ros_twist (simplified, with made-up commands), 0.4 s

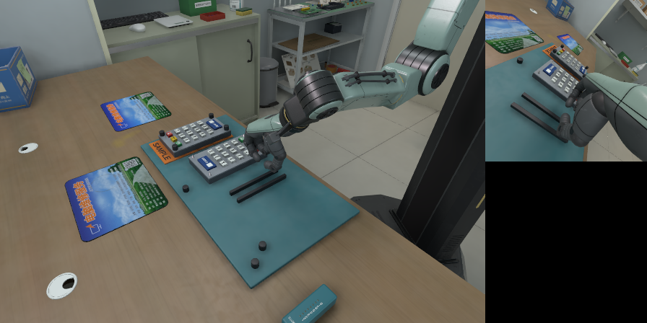R 563 132 52, -1 -1 -100, 54 -84 1, 7, tips 22 38 129, 24 75 130, 8 53 89, -13 48 79. Base. Camera 656 705 522, -6 -78 -62, -100 9 -2

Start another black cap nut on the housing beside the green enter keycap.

twist: {linear: {x: 0.046, y: 0.268, z: 0.000}, angular: {x: -0.01, y: 0.01, z: 1.83}}
gripper: {position: 0.007}
thumb: {thumb_x: 0.000, thumb_y: 0.000, thumb_z: 0.000}
index: {index_x: 0.000, index_y: 0.000, index_z: 0.000}
middle: {middle_x: 0.000, middle_y: 0.000, middle_z: 0.000}
ring: {ring_x: 0.000, ring_y: 0.000, ring_z: 0.000}
cmd_vel: {linear: {x: 0.000, y: 0.000}, angular: {z: 0.000}}
